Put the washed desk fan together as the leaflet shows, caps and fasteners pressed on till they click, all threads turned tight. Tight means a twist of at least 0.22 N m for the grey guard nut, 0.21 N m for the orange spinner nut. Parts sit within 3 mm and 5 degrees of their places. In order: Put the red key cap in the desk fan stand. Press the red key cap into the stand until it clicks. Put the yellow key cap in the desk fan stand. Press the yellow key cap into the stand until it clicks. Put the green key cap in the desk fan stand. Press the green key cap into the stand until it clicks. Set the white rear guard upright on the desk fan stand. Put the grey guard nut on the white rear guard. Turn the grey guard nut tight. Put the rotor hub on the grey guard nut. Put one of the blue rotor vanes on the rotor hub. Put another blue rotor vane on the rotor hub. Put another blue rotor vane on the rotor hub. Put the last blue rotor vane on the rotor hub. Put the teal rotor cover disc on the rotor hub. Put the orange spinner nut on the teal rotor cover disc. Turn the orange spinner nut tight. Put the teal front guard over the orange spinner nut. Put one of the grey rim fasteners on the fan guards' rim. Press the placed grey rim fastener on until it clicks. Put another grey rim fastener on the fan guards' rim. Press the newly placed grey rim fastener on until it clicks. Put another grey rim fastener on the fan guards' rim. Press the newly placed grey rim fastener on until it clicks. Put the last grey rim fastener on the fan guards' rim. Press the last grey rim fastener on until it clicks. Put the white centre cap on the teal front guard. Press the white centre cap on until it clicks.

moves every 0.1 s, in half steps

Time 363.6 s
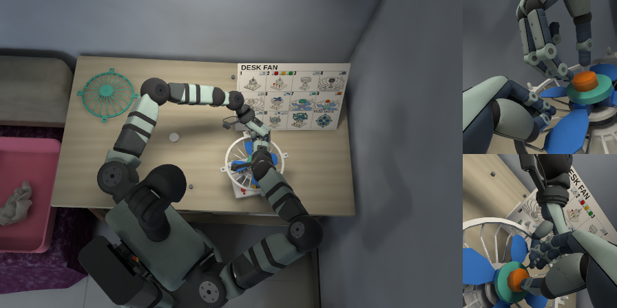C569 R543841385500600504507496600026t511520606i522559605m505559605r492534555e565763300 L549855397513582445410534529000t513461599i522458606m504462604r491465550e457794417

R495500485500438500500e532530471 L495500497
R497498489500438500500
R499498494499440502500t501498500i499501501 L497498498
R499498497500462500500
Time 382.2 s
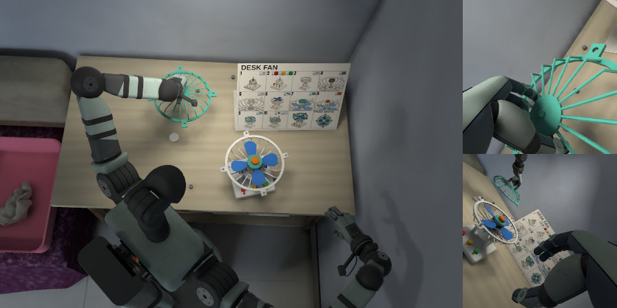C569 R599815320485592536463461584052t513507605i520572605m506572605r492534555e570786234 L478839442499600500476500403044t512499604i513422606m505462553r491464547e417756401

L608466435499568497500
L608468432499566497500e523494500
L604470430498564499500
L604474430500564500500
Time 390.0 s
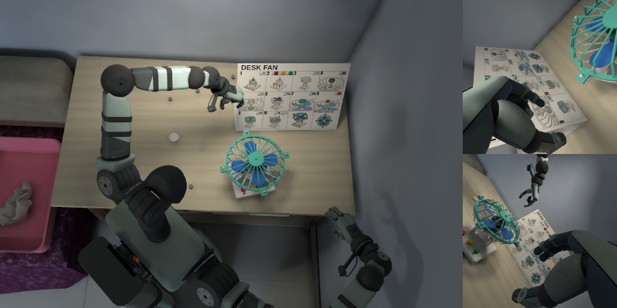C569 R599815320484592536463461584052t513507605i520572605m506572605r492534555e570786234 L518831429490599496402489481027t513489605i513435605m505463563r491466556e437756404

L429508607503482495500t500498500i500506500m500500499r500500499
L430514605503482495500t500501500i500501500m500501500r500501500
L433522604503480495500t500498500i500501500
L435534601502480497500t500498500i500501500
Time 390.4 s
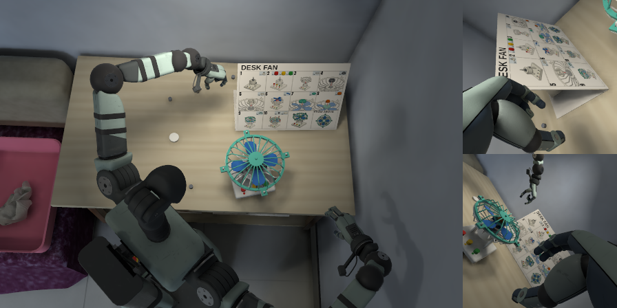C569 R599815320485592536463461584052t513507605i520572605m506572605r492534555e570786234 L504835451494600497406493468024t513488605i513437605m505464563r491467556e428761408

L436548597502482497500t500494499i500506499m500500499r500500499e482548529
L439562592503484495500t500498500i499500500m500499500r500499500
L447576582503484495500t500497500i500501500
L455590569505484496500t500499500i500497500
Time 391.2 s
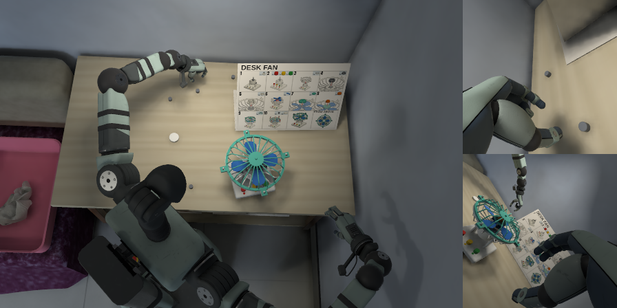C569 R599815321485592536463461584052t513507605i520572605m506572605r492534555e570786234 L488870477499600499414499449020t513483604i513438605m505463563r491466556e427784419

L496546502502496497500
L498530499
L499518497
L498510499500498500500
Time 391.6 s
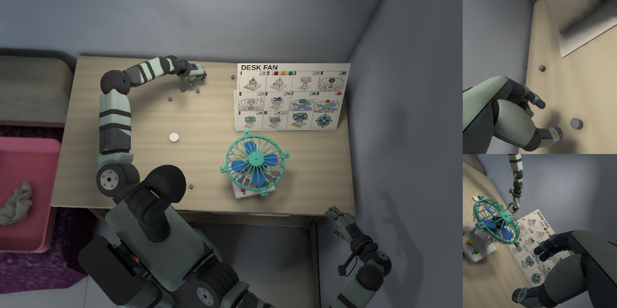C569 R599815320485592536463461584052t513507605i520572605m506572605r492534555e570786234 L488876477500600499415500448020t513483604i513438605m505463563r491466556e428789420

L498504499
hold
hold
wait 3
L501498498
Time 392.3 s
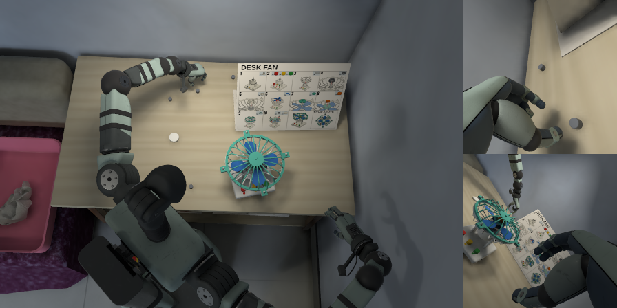C569 R599815320485592536463461584052t513507605i520572605m506572605r492534555e570786234 L488877477500600499415500447020t513483604i513438605m505463563r491466556e428789420

hold
L499498497
hold
hold
L496522491502500501500
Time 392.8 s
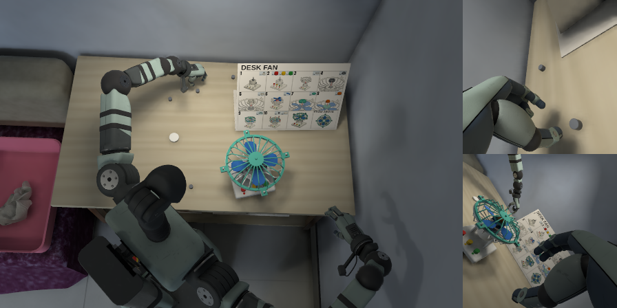C569 R599815320485592536463461584052t513507605i520572605m506572605r492534555e570786234 L488877477500600499415500447020t513483604i513438605m505463563r491466556e428789420

L496544483
L497552486
L498544492t500499500
L498532496t500496500i500504500
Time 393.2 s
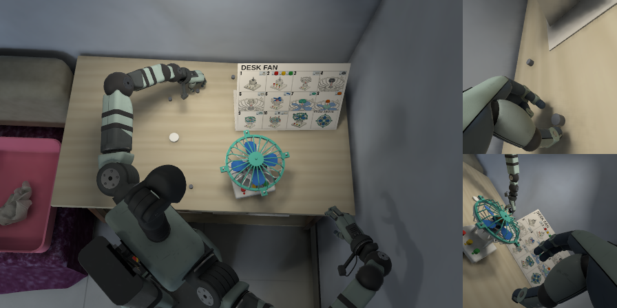C569 R599815320485592536463461584052t513507605i520572605m506572605r492534555e570786234 L487886475499600500415500447020t513483604i513438605m505463563r491466556e429794421

L499522497
L498510499t499496500
Lt499497500i499504500
L498498499t500497500
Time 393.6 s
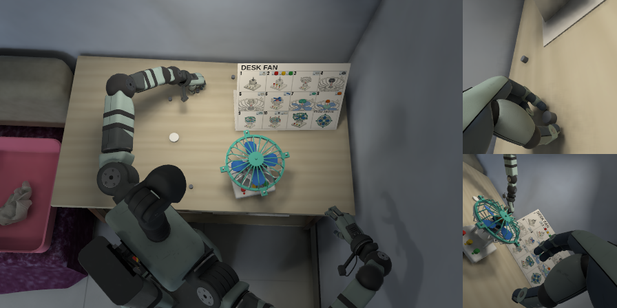C569 R599815320485592536463461584052t513507605i520572605m506572605r492534555e570786234 L487889475500600500415500447014t513479604i513442605m505463563r491466556e430796421

Lt500497500i500504500
Lt500496500i500504500
Li501504500
Lt500497500i501504500
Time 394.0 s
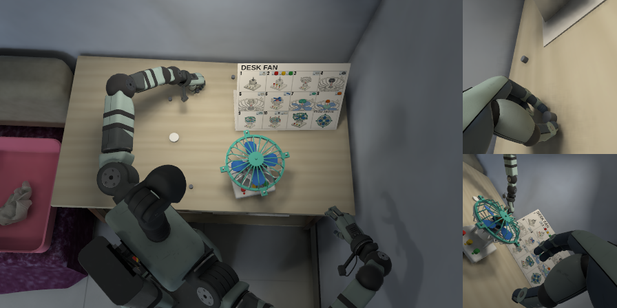C569 R599815320485592536463461584052t513507605i520572605m506572605r492534555e570786234 L487889475500600500415500447007t513475604i513446605m505463563r491466556e430796421

Lt500497500i501504500
Lt500498500i500503500
Lt500497499i500503499m500500499r500500499
Li500503499m500500497r500500498
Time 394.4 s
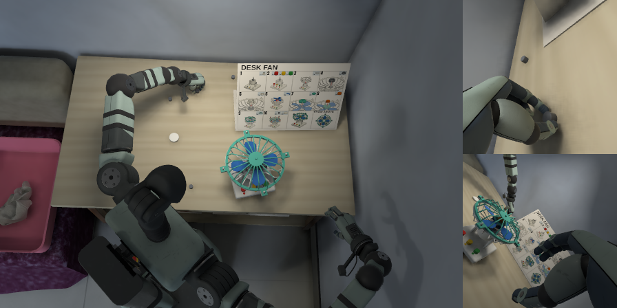C569 R599815320485592536463461584052t513507605i520572605m506572605r492534555e570786234 L487889475500600500415500447006t513474605i513448606m505463562r491466555e430796421

Lt500494499i500505499
L498496499m500500497r500500498
L498478499m500500497r500500498
L499458494i501506498r500500498e488478497
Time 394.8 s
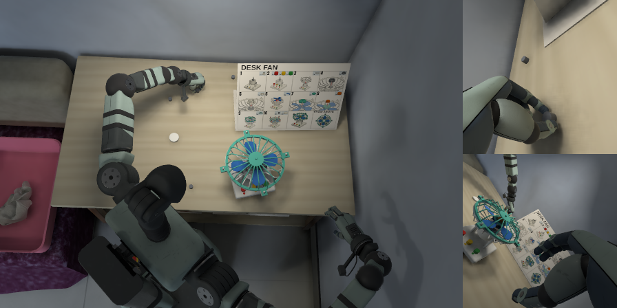C569 R599815320485592536463461584052t513507605i520572605m506572605r492534555e570786234 L487888475500600500415500447005t512473605i513449606m505463559r491466553e430795421

L509446477500504500500m500500498r500500498e483468494
L520442456500506500500r500500498
L531436435500508500500t501494498m500500499r500499498
L541430418500510500500t501493498m500500499
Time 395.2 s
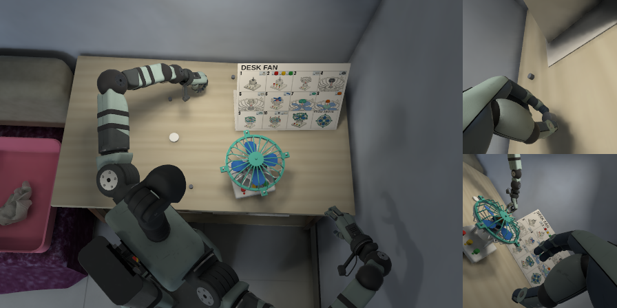C569 R599815320485592536463461584052t513507605i520572605m506572605r492534555e570786234 L492876467500600500413500450005t512473605i513449605m505463557r491465550e425786419

L545428408500512500500
L546430406499514502500i501506498m500500499r500500499
L546434406499514502500m500500499
L546436406497514501500e511458483
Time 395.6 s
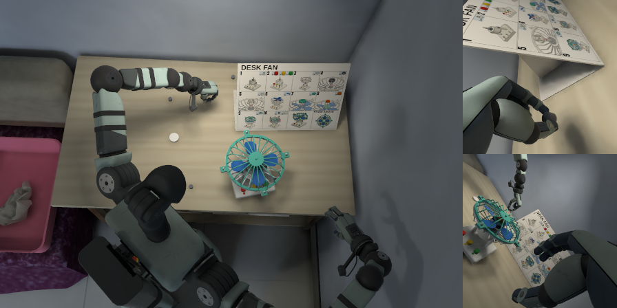C569 R599815320485592536463461584052t513507605i520572605m506572605r492534555e570786234 L502861447499600501409500459005t512473605i513449605m505463556r491465549e424774415

L547436405498516499500e513462482
L548438403500516500500e522458480
L548440403499518502500
L549442401497518501500
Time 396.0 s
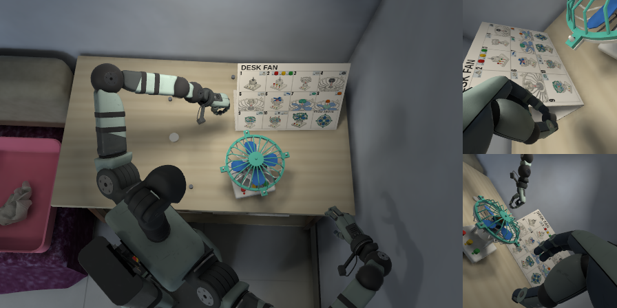C569 R599815320485592536463461584052t513507605i520572605m506572605r492534555e570786234 L511850430499600500405500468005t512473605i513449605m505463555r491465549e428765410

L549444401498518499500
L548446400500516500500
L549448398500516500500
L550450397498518499500
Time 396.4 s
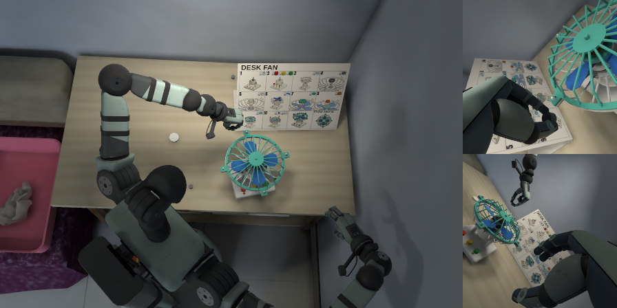C569 R599815320485592536463461584052t513507605i520572605m506572605r492534555e570786234 L523837406499600500402499482005t512473605i513449605m505463555r491465549e436756404

L551454395497518501500
L551458395499516502500e556472462
L552464393500516500500
L552472393498516499500
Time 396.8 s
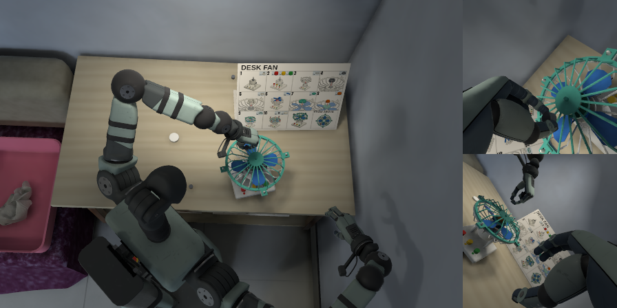C569 R599815320484592536463461584052t513507605i520572605m506572605r492534555e570786234 L535828384498600500400498494005t512473605i513449605m505463555r491465549e448749395

L553484392498516499500
L552500393498514499500
L546526402500512500500
L539548418500510500500
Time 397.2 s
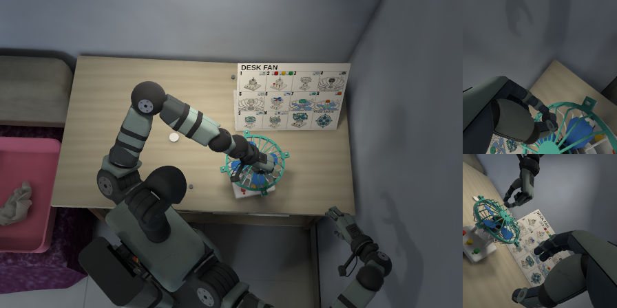C569 R599815320485592536463461584052t513507605i520572605m506572605r492534555e570786234 L546829362498600500400498504005t512473605i513449605m505463555r491465549e463747385

L525558447498508499500
L511554474499506497500
L501542491
L498528496500502500500
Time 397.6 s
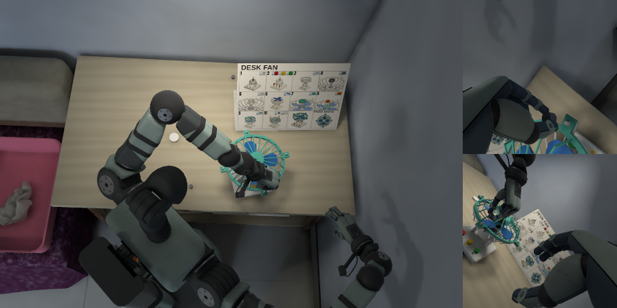C569 R599815320484592536463461584052t513507605i520572605m506572605r492534555e570786234 L550840354498600500400498509005t512473605i513449605m505463555r491465549e473751382

L498516499500502500500
L498510499
hold
hold
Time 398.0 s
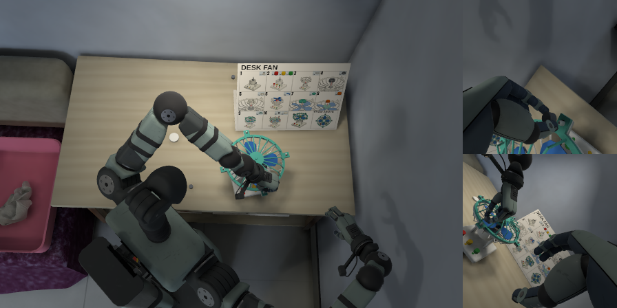C569 R599815320484592536463461584052t513507605i520572605m506572605r492534555e570786234 L551843354498600500400498510005t512473605i513449605m505463555r491465549e475753383

hold
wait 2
L496500502
hold
hold
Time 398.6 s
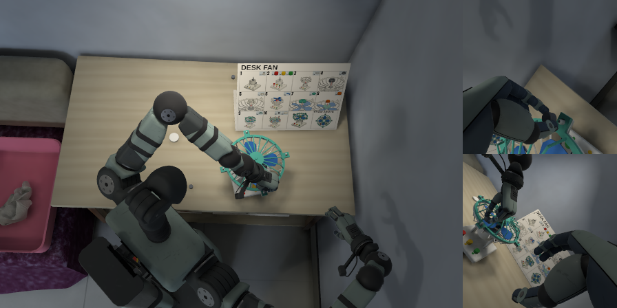C569 R599815320484592536463461584052t513507605i520572605m506572605r492534555e570786234 L550843354498600500400498509005t512473605i513449605m505463555r491465549e474753383

hold
L494502499
L494506499
L494508499
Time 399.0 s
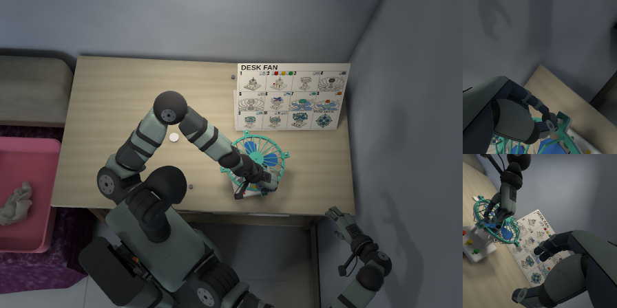C569 R599815320484592536463461584052t513507605i520572605m506572605r492534555e570786234 L550844354498600500400498509005t512473605i513449605m505463555r491465549e475753383

L496508500
L497506501
L497506501
L498508499
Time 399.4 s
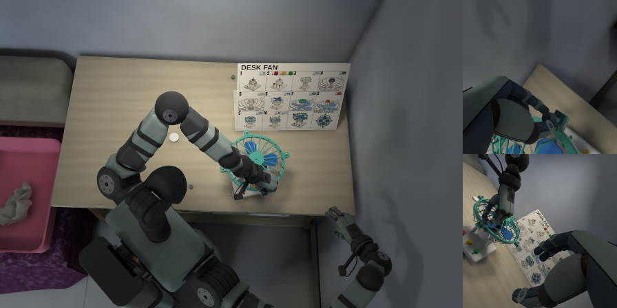C569 R599815320484592536463461584052t513507605i520572605m506572605r492534555e570786234 L550845354498600500400498509005t512473605i513449605m505463555r491465549e475754383

L497512498
L497510501e509512508
L497508501
hold
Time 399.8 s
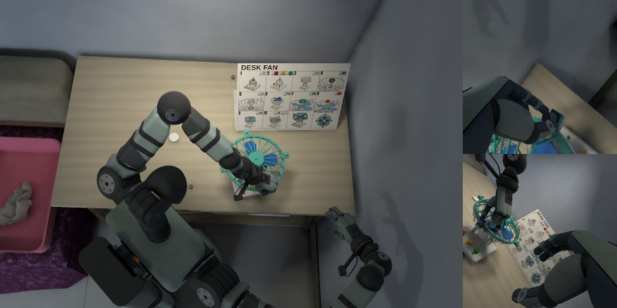C569 R599815320484592536463461584052t513507605i520572605m506572605r492534555e570786234 L550848354498600499400498509005t512473605i513449605m505463555r491465549e477756384

hold
Lt502493498i501505499
hold
Lt501494498i500504499
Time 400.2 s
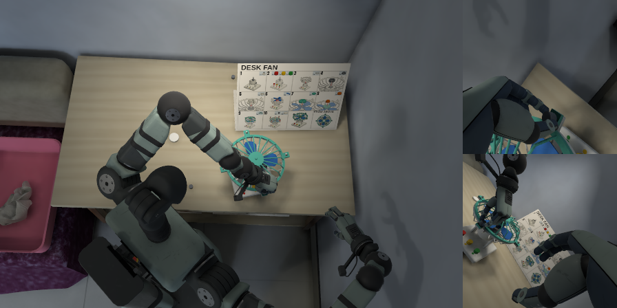C569 R599815320484592536463461584052t513507605i520572605m506572605r492534555e570786234 L550848354498600500400498509004t513473604i513448606m505463555r491465549e477756384

Lt500499500i500502500
Lt499501500i500501499
Lt499501500i500500499
Lt499501500
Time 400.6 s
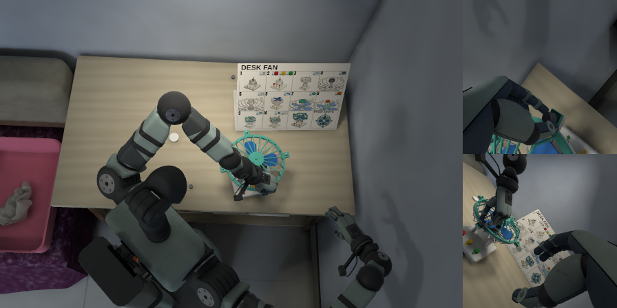C569 R599815320484592536463461584052t513507605i520572605m506572605r492534555e570786234 L550848354498600500400498509007t512475605i513448605m505463555r491465549e477756384

Lt500501500i500499500
Lt500503500i500497500
hold
L496498500m500500502r500501502
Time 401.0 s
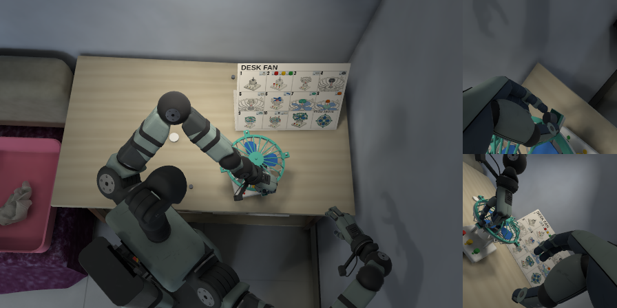C569 R599815320484592536463461584052t513507605i520572605m506572605r492534555e570786234 L550848354498600500400498509010t512477605i513445605m505463555r491465549e477756384

L496490500t501500500m500501503r500501504
L497480501t500499500m500501503r500501504
L497478501m500501503r500500504
L493482500m500501503
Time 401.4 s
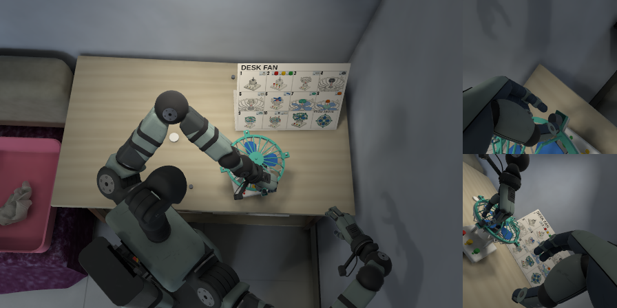C569 R599815320484592536463461584052t513507605i520572605m506572605r492534555e570786234 L550844354498600500400498509010t512477605i513445605m505464559r492466554e475754384

L486492501m500500502r500500502
L479498504m500500502
L476502504
L481502505m500499501
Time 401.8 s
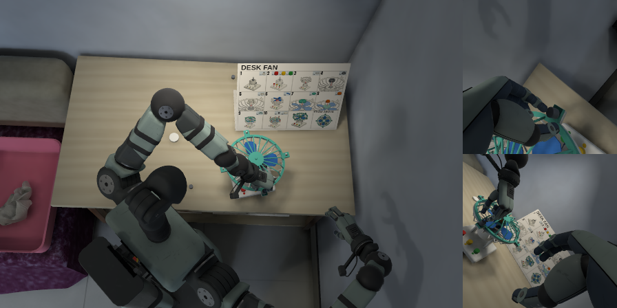C569 R599815320484592536463461584052t513507605i520572605m506572605r492534555e570786234 L546844355498600500400498509009t512476605i513445605m506464561r492466555e473753385

L487502502m500499501
hold
hold
L497504501
L496508502
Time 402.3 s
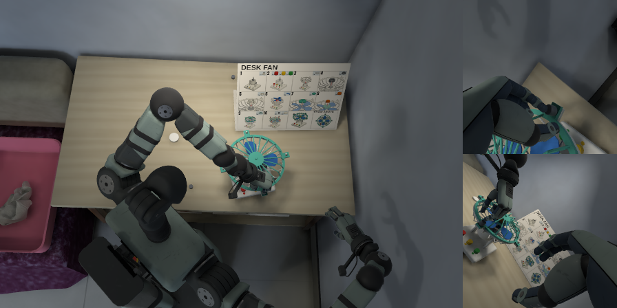C569 R599815320484592536463461584052t513507605i520572605m506572605r492534555e570786234 L545845355498600500400498509010t512476605i513445605m506463562r492466555e472753385

L496512502
L497514501
L496518500i499499501
L494520501
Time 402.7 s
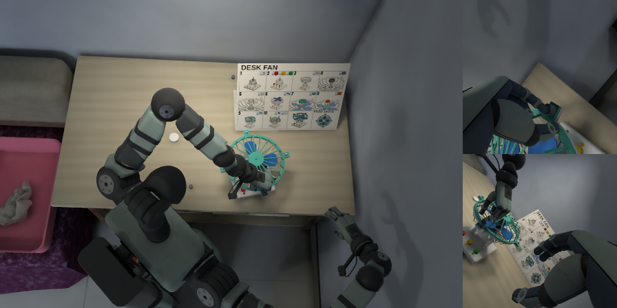C569 R599815320485592536463461584052t513507605i520572605m506572605r492534555e570786234 L546846355500600499400500509008t512476605i513448604m506463562r492466555e473754386

L493520503i499496502
Li499495502
Li499494502
Li498492502
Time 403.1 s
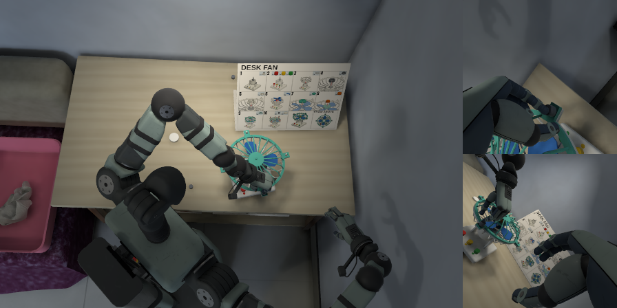C569 R599815320485592536463461584052t513507605i520572605m506572605r492534555e570786234 L546846355500600499400500509008t512476605i513449604m506463562r492466555e473754386

hold
L492522502i498491502
L492526502i498490502
Li498489502
L491526506
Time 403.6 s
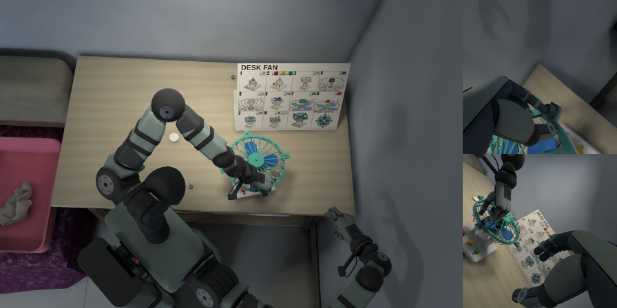C569 R599815320485592536463461584052t513507605i520572605m506572605r492534555e570786234 L546846354501600499400501510008t512476605i513447604m506463562r492466555e474754386

Li498489502
hold
Li498488503
L491510506t500504500i498484502
L491486506t500507500i498479502
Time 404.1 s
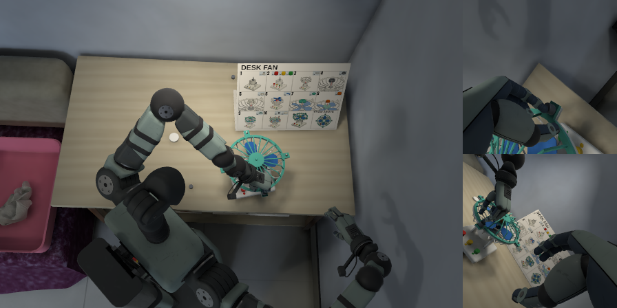C569 R599815320485592536463461584052t513507605i520572605m506572605r492534555e570786234 L545846355500600499400500510012t512478605i513444606m506463562r492466555e473754386

L487462518501502503500i498478500
L472438534500506496500i500490499
L446430556500508488500i501506499
L426436579499512486500i501511500e375498566
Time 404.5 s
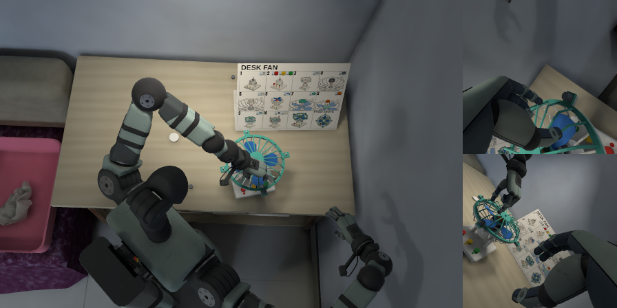C569 R600815320484592536463461584052t513507605i520572605m506572605r492534555e570786234 L538834364504600499401504514023t512483605i512431606m506463562r492466555e460749390

L416450594498514485500i501509500e358524577
L416460601497516482500
L418466602495516481500
L417468599495516481500
